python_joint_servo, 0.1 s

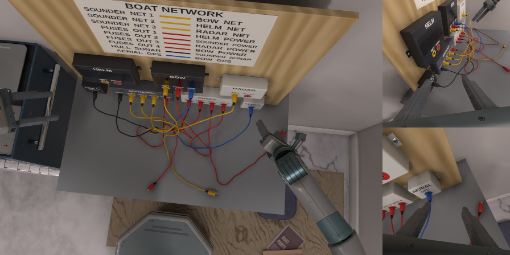R joints 42 60 -54 107 -134 56 74, 665 -369 128, 63 14 -77, -32 -85 -41, 74. L joints 53 69 -53 90 -58 58 -59, 630 379 265, 37 -72 -58, -89 -45 0, 74. Torso joints 828. Base. Camera 394 -110 1271, 21 2 -98, 11 -99 0
right.servo_j([0.736, 1.045, -0.940, 1.867, -2.331, 0.971, 1.292])
right.gripper.move(0.074)
left.servo_j([0.921, 1.201, -0.919, 1.565, -1.019, 1.017, -1.023])
left.gripper.move(0.074)
torso.move(0.828)
base.move(0.000, 0.000, 0.000)

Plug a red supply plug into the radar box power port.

right.servo_j([0.765, 0.951, -1.016, 1.801, -2.585, 1.288, 1.376])
right.gripper.move(0.078)
